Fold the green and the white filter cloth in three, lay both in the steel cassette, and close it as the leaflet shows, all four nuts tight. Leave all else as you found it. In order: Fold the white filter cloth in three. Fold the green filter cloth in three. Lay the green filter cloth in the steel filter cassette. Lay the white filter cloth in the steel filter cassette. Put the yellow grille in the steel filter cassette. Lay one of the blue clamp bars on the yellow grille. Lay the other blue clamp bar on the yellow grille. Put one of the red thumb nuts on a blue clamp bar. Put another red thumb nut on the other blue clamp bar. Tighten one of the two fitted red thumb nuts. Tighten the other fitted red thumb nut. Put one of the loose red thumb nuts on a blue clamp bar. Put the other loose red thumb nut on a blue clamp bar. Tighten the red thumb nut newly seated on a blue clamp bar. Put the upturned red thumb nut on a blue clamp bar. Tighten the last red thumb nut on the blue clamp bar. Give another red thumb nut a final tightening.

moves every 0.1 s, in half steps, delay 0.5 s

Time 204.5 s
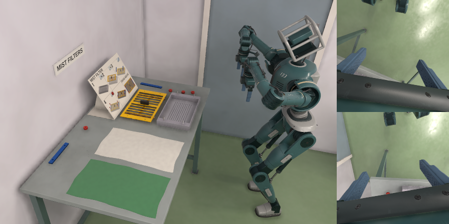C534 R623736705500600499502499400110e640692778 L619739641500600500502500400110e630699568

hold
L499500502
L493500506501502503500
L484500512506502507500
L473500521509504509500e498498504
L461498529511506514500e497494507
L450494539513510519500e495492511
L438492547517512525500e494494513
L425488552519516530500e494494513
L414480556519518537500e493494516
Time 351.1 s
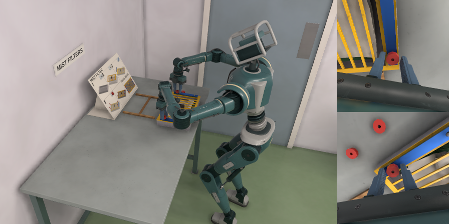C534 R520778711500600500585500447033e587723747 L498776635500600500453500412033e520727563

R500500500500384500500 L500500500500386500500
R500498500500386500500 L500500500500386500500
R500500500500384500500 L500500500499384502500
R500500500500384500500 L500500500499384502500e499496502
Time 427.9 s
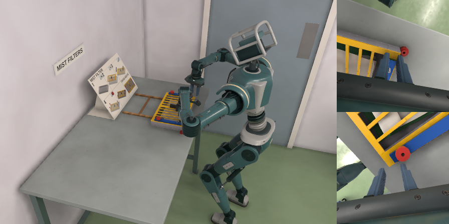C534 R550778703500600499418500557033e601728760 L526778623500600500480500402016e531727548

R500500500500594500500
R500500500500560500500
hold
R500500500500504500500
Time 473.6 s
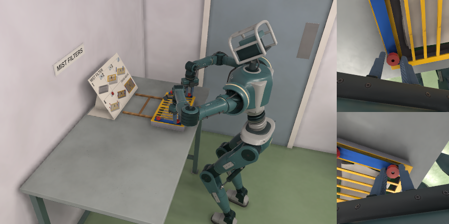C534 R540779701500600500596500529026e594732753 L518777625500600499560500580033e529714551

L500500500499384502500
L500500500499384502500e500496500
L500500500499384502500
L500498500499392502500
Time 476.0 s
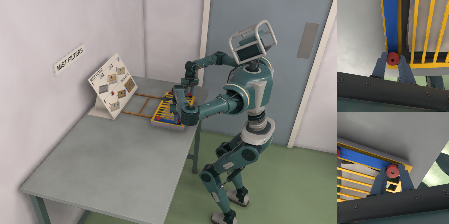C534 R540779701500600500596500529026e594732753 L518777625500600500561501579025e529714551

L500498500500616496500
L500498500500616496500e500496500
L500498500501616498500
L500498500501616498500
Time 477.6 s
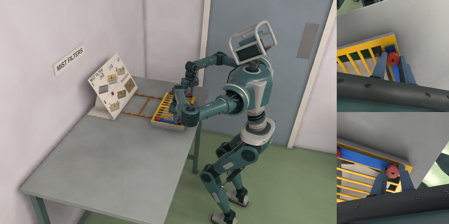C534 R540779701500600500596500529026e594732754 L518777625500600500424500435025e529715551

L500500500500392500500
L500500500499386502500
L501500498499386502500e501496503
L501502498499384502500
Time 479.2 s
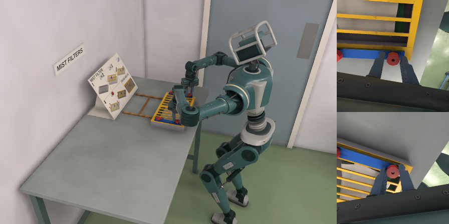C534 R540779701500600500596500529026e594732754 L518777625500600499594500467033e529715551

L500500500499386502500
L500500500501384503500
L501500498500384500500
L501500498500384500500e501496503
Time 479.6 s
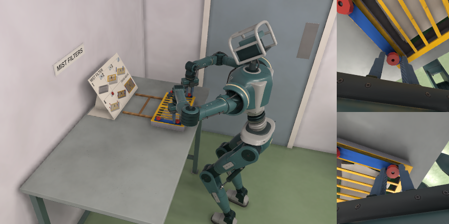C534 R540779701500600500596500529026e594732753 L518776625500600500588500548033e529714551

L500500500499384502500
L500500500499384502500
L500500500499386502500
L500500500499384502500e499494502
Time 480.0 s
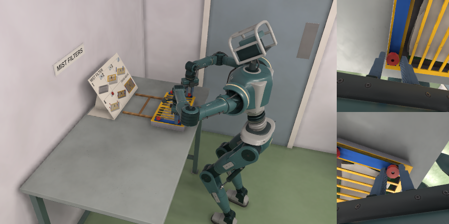C534 R540779701500600500596500529026e594732753 L518777625500600500523500597033e529714551

L500500500499384502500
L500500500500392500500
L500500500500430500500
hold
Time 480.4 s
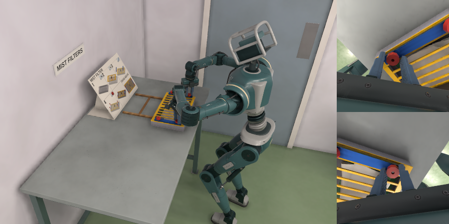C534 R540779701500600500596500529026e594732753 L518777625500600500443500582033e529714551

L500500500500496500500
hold
L501500498500508500483
L501500498500546500500
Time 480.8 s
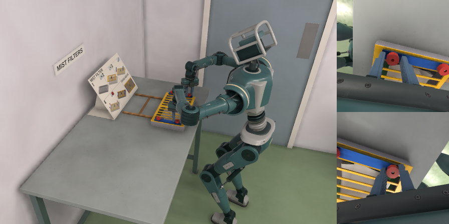C534 R540779701500600500596500529026e594732753 L518777625500600500402500518033e529714551

L500500500501588498500
L500500500501612498500e500496500
L500500500501616498500
L500500500501616498500
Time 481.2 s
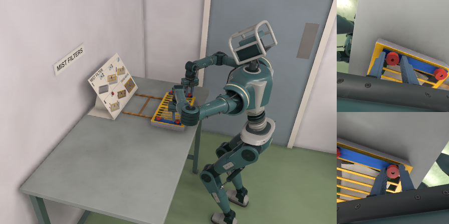C534 R540779701500600500596500529026e594732753 L518777625500600500401500514033e529714551

L500500500501616498500
L500500500501616498500
L500500500501616498500e501498498
L500500500501614498500
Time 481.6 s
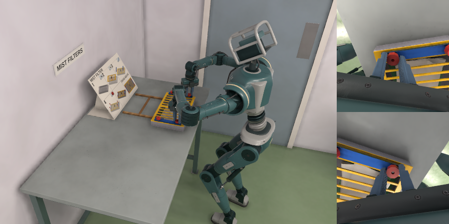C534 R540779701500600500596500529026e594732753 L518777625500600500428500569025e529714551

L500500500501616498500
L500500500501616498500e500500500
L500500500501616498500
L500500500501616498500
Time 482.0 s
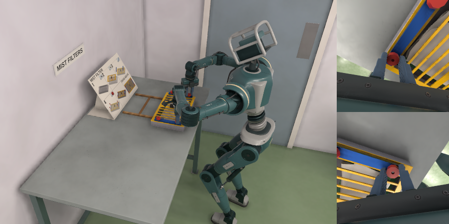C534 R540779701500600500596500529026e594732753 L518777625500600500503500600025e529715551

L500500500501616498500e501500498
L500500500501616498500
L500500500501616498500
L500498500500616496500
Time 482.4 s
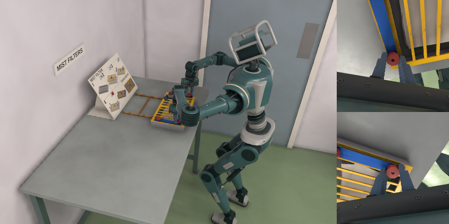C534 R540779701500600500596500529026e594732753 L518777625500600500576501564025e529714551

L500498500500616496500e499496502
L500498500499614497500
L500500500501614498500
L500498500501614498500
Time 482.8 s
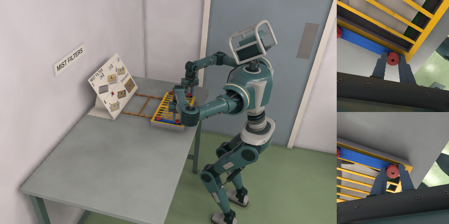C534 R540779701500600500596500529026e594732753 L518777625499600500599501487025e529714551

L500498500499616497500e498494504
L500498500499618497500
L500498500499616497500
L500498500501616498500
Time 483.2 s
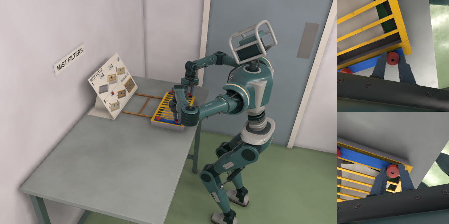C534 R540779701500600500596500529026e594732753 L518777625499600500557500418025e529715551

L500498500501616498500
L500498500501616498500e500496500
L500498500501606498500
L500498500501566498500
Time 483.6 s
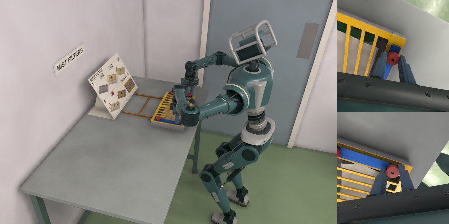C534 R540779701500600500596500529026e594732753 L518777625500600500477500403025e529715551

L500498500500516500510
L500498500500458500508
L500498500500414500500
L500498500500392500500e501498498
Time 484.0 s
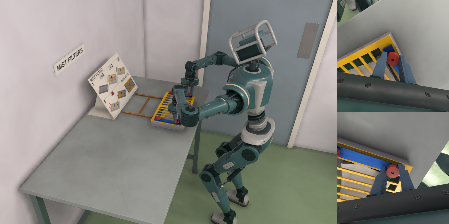C534 R540779701500600500596500529026e594732754 L518777625500600499413500452025e529715551

L500498500499386502500
L500498500499386502500
L500500500499384502500e500496500
L500502500500384500500
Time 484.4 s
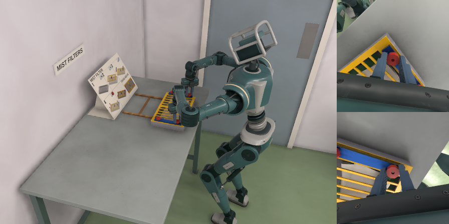C534 R540779701500600500596500529026e594732754 L518777625500600499413500450025e529715551

L500500500499384502500
L501500498499384502500
L501500498499384502500e502496496
L500500500501384503500
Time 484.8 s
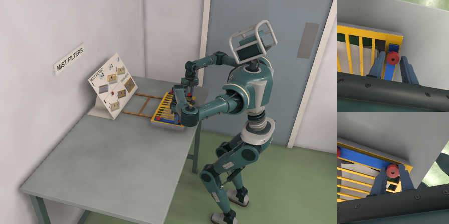C534 R540779701500600500596500529026e594732753 L518776625500600499477499403033e529715551

L500500500499386502500
L500500500500386500500
L500500500500384500500e501498498
L500500500499384502500
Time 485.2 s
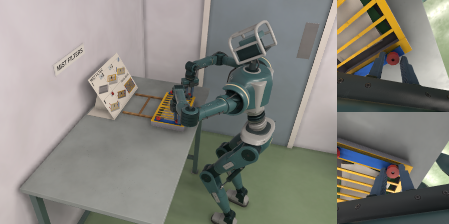C534 R540779701500600500596500529026e594732753 L518777625500600499558499418033e529715551

L500500500499384502500
L500500500499386502500e501496498
L501500498499386502500
L500500500499384502500
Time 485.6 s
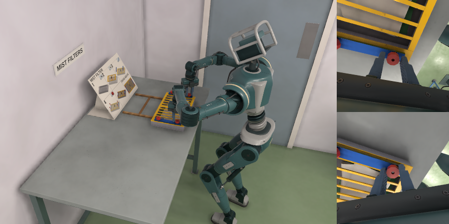C534 R540779701500600500596500529026e594732753 L518777625500600500599500487033e529715551

L500500500499384502500
L500500500499384502500e500496500
L501500498499386502500
L500500500499384502500
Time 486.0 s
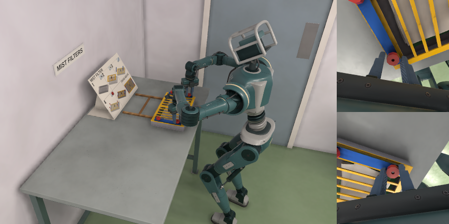C534 R540779701500600500596500529026e594732753 L518777625500600500576500565033e529714551

L500500500499384502500
L500500500499386502500e500494500
L500500500500384500500
L500500500500384500500
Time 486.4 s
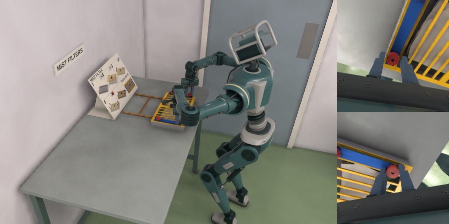C534 R540779701500600500596500529026e594732753 L518777625500600500503500600033e529714551

L500500500499392502500
L500500500499430502500
hold
hold
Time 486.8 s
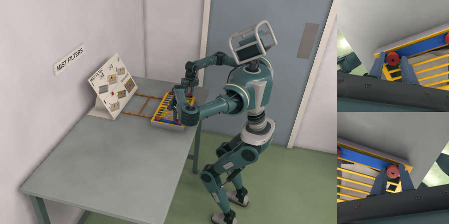C534 R540779701500600500596500529026e594732753 L518777625500600499428500569033e529714551

hold
L501500498501546498483e502492501
L501500498501592498500
L500498500501614498500
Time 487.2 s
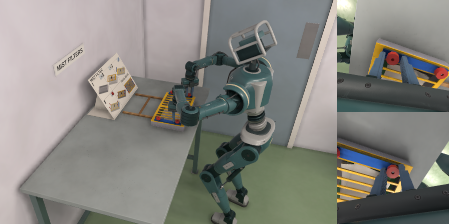C534 R540779701500600500596500529026e594732753 L518777625500600499401500514033e529714551

L500500500501616498500
L500500500501616498500
L500500500501616498500e499498502
L500500500501614498500
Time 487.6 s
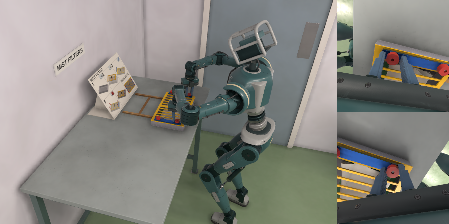C534 R540779701500600500596500529026e594732753 L518777625500600499406500535028e529714551

L500500500501614498500
L500500500501616498500
L500500500501616498500e501498498
L500498500501616498500
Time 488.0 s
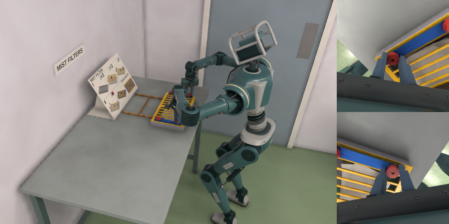C534 R540779701500600500596500529026e594732753 L518777625500600499463501593026e529714551

L500498500501616498500
L500498500502616496500
L500498500502616496500e502500496
L501498498502616496500
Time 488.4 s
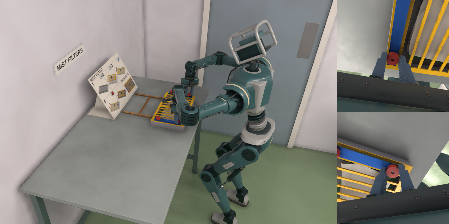C534 R540779701500600500596500529026e594732753 L518777625500600499543501590026e529714551

L500498500501614498500
L500498500501616498500e501498498
L500498500499616497500
L500498500499616497500
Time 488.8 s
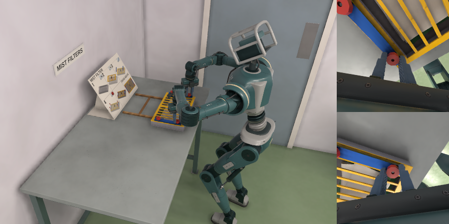C534 R540779701500600500596500529026e594732753 L518777625500600499596501528026e529715551

L498498499499616497500
L498498499499616497500e499496502
L498498499499616497500
L500498500501614498500
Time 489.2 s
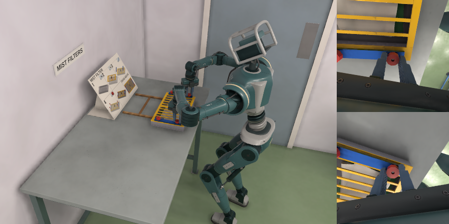C534 R540779701500600500596500529026e594732753 L518777625499600500585501448026e529715551

L500498500501614498500
L500498500500616500500e499496502
L500498500501616498500
L500498500501616498500
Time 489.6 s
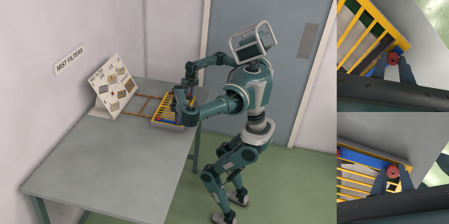C534 R540779701500600500596500529026e594732753 L518777625500600500518500402026e529715551

L500498500501606498500
L500498500501568498500
L500498500501518498510
L500498500500460500507e501494498
